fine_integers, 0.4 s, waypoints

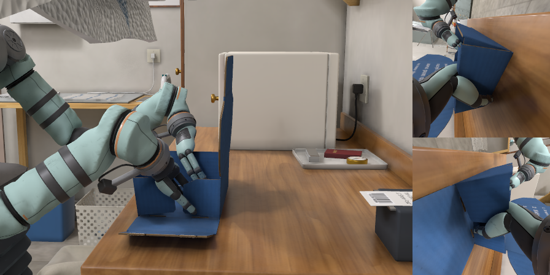R 559 -108 17, 60 -1 -80, 2 100 0, 0, tips 12 34 104, 18 44 105, 3 42 105. L 563 96 19, 52 -2 -86, 1 100 -3, 31, tips 14 -18 104, 18 -64 105, 4 -61 105. Base. Camera 645 -999 298, -7 98 -17, 100 7 0
55931,-10772,1717,219,25006,-56,0,1230,3404,10389,1764,4421,10463,310,4185,10523,56290,9625,1943,-15,25979,-353,3141,1367,-1815,10440,1764,-6367,10524,367,-6065,10520,0,0,0

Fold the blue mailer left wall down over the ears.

56121,-10710,1315,185,25084,-35,0,1264,6285,8815,1557,2286,9244,441,3147,9901,56290,9625,943,60,25488,-557,2788,1320,-1881,10489,1769,-6019,10549,341,-5928,10523,-9,16,5
